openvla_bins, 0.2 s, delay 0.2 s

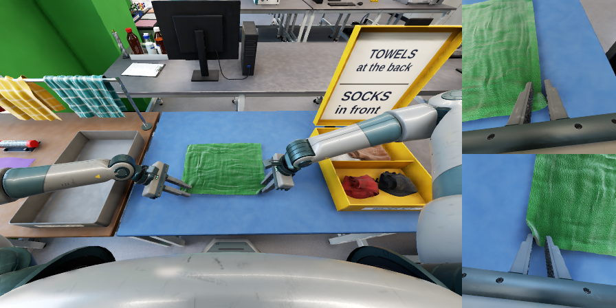R 149 143 675, -25 56 79, 0 -82 58, 24. L -188 159 663, 64 45 62, 0 82 -58, 24. Base. Head 0 54. Camera 656, 0 -58 -81

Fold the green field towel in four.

129 133 123 128 130 127 48 121 132 124 128 118 135 48 128 128 128 128 128
